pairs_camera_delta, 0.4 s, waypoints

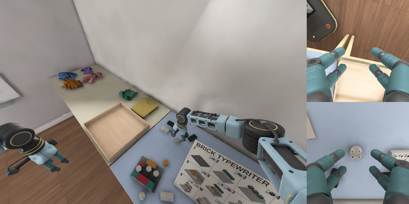R 168 237 736, -1 74 67, -74 -45 49, 46, tips 19 -31 131, 19 31 131, -19 31 131, -19 -31 131. L -427 266 480, 1 74 67, -86 -33 38, 46, tips 18 31 131, 19 -31 131, -19 -31 131, -19 31 131. Base. Camera 738, 0 -74 -67

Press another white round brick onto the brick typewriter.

R: position x=+19 y=+9 z=+26 rotation rx=+0.3 ry=+1.3 rz=+0.5 grip=+1 thumb thumb_x=+0 thumb_y=+0 thumb_z=+0 index index_x=+0 index_y=+1 index_z=+0 middle middle_x=+0 middle_y=+0 middle_z=+0 ring ring_x=+0 ring_y=+0 ring_z=+0 | L: position x=+0 y=+0 z=+0 rotation rx=+0.0 ry=+0.0 rz=+0.1 thumb thumb_x=+0 thumb_y=+0 thumb_z=+0 index index_x=+0 index_y=+0 index_z=+0 middle middle_x=+0 middle_y=+0 middle_z=+0 ring ring_x=+0 ring_y=+0 ring_z=+0 | base forward=+0 left=+0 turn_left=+0.0
